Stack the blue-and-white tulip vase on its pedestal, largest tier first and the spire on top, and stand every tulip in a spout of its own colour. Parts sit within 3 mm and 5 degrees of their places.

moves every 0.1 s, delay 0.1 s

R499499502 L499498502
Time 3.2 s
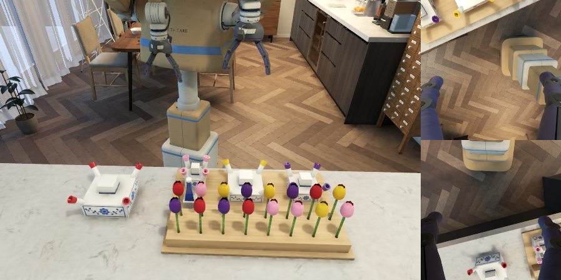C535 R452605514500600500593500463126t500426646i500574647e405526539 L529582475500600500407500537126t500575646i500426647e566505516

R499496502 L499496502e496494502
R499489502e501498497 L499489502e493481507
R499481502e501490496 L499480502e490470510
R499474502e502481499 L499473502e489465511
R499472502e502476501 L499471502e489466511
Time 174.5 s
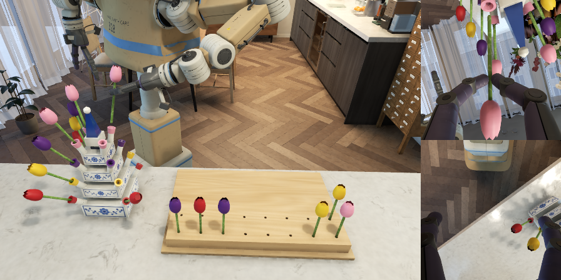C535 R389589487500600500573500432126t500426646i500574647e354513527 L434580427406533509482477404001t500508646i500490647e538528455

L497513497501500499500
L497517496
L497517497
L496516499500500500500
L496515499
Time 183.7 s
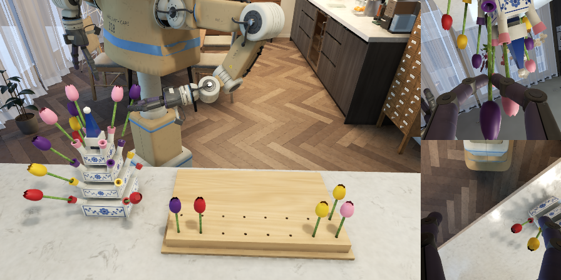C535 R389589487500600500573500432126t500426646i500574647e354513527 L441597434404514478519475405001t500508646i500490647e533538445

hold
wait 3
L498505499501500499500
L496511496501500498500
L495515495501500498500
L494515496
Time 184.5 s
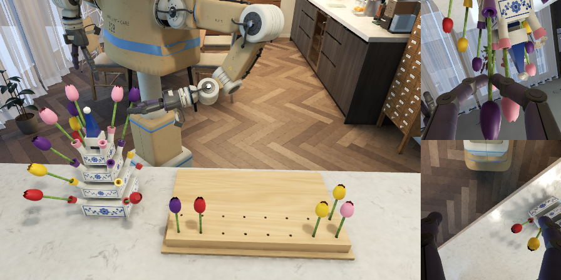C535 R389589487500600500573500432126t500426646i500574647e354513527 L440600433404516478518476405001t500508646i500490647e532541444

L494515497
L494514497
L495512497
L496508498
L498504500
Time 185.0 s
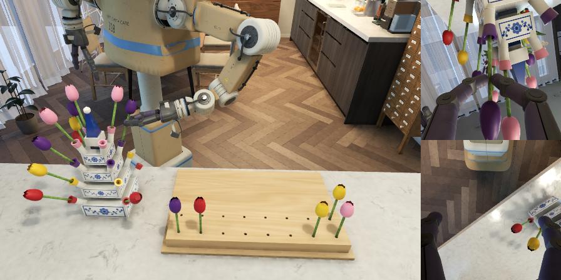C535 R389589487500600500573500432126t500426646i500574647e354513527 L437608430404516478518477404001t500508646i500490647e530549443

hold
hold
Lt500496499i500507497
Lt500499499i500503499
Lt500501500i500499500
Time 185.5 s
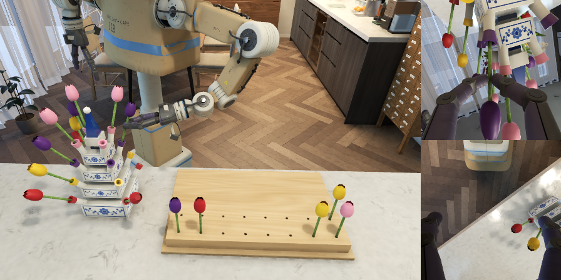C535 R389589487500600500573500432126t500426646i500574647e354513527 L437609430404516478518476404002t500509646i500490647e530549443

Lt500503500i500497500
Lt500505500i500494500
Lt500511500i500489500
Lt500509500i500493500
hold
Lt500501500
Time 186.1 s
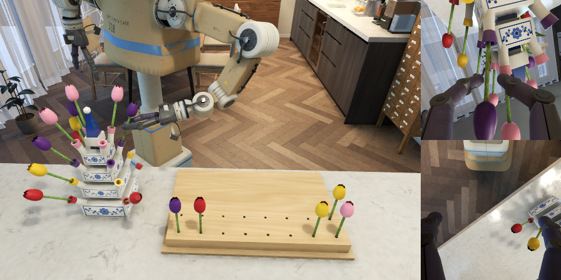C535 R389589487500600500573500432126t500426646i500574647e354513527 L437609430404516478518476404022t500519646i500481647e530549443

hold
L501498502
L509497504
L517496505
L520497502500499500500
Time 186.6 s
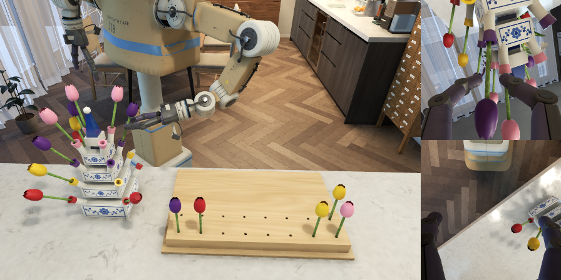C535 R389589487500600500573500432126t500426646i500574647e354513527 L440609430404516478518476404022t500519646i500481647e531547443

L518500497502497500500
L521505487504493499500
L525510479507489497500
L528512477508486496500
L529511479509484496500
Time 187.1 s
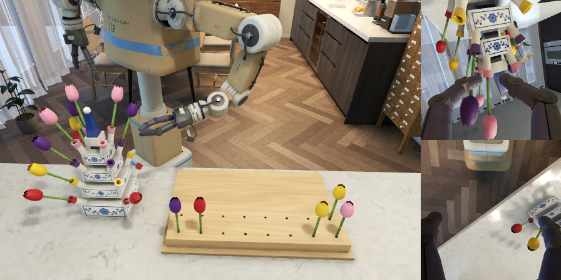C535 R389589487500600500573500432126t500426646i500574647e354513527 L452613422408522466531484406022t500519646i500481647e532545444

L530510481509483497500
L529510483509483497500
L531510483509482497500
L532510483509482496500
L534510482509482497500
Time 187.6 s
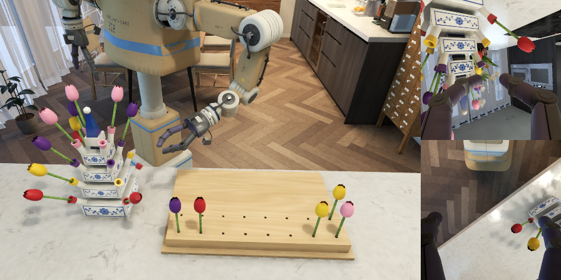C535 R389589487500600500573500432126t500426646i500574647e354513527 L469619412424535445557497418022t500519646i500481647e532543444

L535510483508482497500
L537511483508481497500
L538510483508481497500
L539510483507481497500
L539510484507482497500
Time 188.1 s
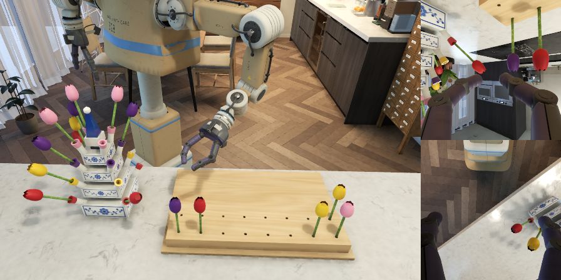C535 R389589487500600500573500432126t500426646i500574647e354513527 L489626401446547430580504441022t500519646i500481647e533541445

L540510484507481498500
L540509485506481498500
L543509485506481498500
L543509484506481498500
L543509485506480498500
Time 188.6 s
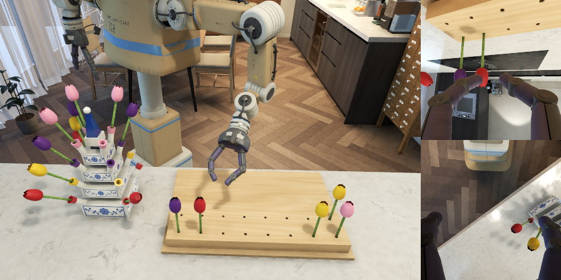C535 R389589487500600500573500432126t500426646i500574647e353513527 L512632392472557423595507471022t500519646i500481647e533538445

L543508486505480497500
L543507486505480497500e503496504
L543507487504481498500e502496503
L543506488504481498500
L543506489504480498500
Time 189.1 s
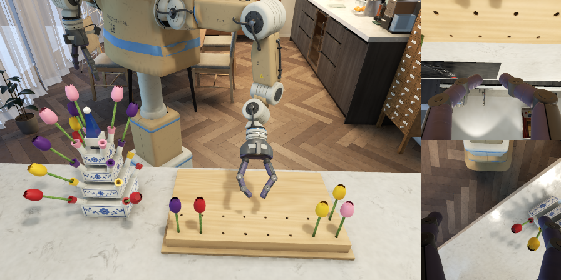C535 R389589487500600500573500432126t500426646i500574647e354513527 L535637384501564423600504505022t500519646i500481647e533537446

L541505489503480498500
L541505490503480498500
L542504490503481498500
L542503491502483499500
L536501493501486499500
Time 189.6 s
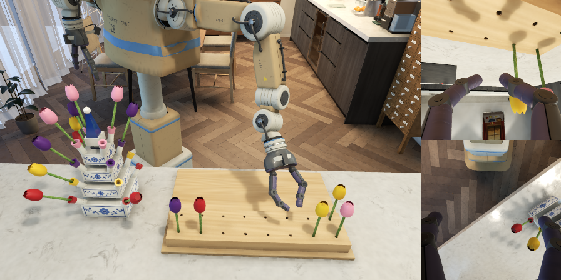C535 R389589487500600500573500432126t500426646i500574647e353513527 L558640378528567431592501538022t500519646i500481647e533539445

L528501494501490499500
L519504492
L511509490
L508511489500499500500
L506510491
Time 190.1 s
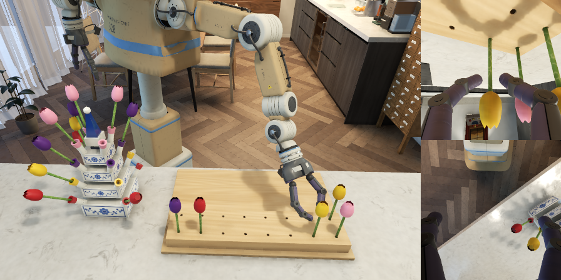C535 R389589487500600500573500432126t500426646i500574647e353513527 L569644372534567434588500547022t500519646i500481647e531547443

L503505495
hold
hold
hold
hold
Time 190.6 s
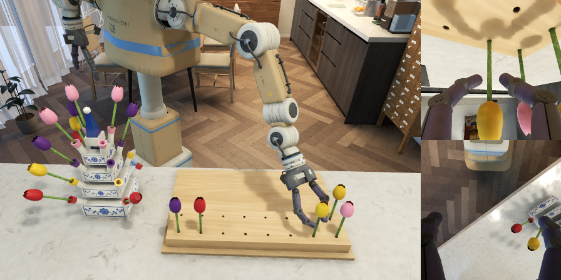C535 R389589487500600500573500432126t500426646i500574647e353513527 L569646371535567435588500547022t500519646i500481647e531550443

hold
L499498501
hold
L499497502
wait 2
Lt500494500i500505500
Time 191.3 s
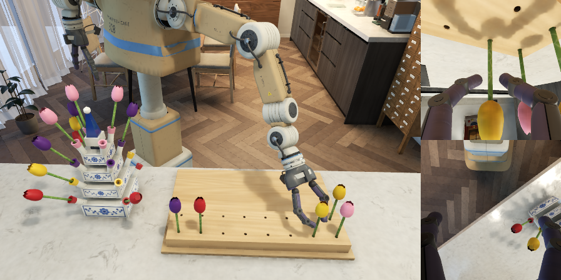C535 R389589487500600500573500432126t500426646i500574647e353513527 L569646371535567435588500547022t500519646i500481647e531549443

hold
Lt500494500i500505500
Lt500494500i500506500
Lt500494500i500505500
Lt500494500i500506500
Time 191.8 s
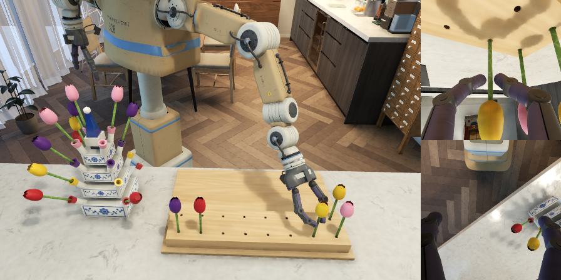C535 R389589487500600500573500432126t500426646i500574647e353513527 L569646371535567435588500547006t500510646i500488647e531549443

Lt500494500i500506500
Lt500498499i500504498
Lt500495497i500509496
Li500510495
L500497502t500492497i500510496
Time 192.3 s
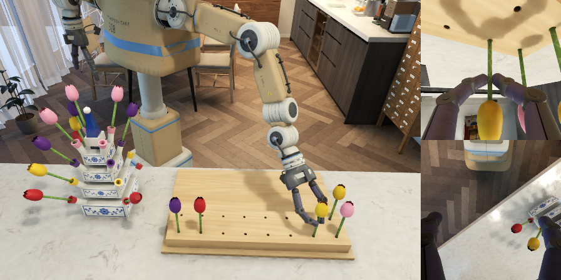C535 R389589487500600500573500432126t500426646i500574647e353513527 L569646371535567435588500547002t500508646i500490647e531549443

L500488502
L499477502
L499470502t500494497
L497469502500501500500
L486474505501504500500
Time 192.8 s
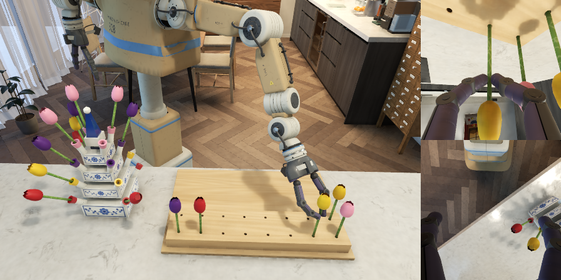C535 R389589487500600500573500432126t500426646i500574647e353513527 L569636371535567434588500547001t500507646i500490647e532539445

L473481508501508499500
L461487511500513499500
L455491513500517500500
L456494514500519500500
L457495513500521500500
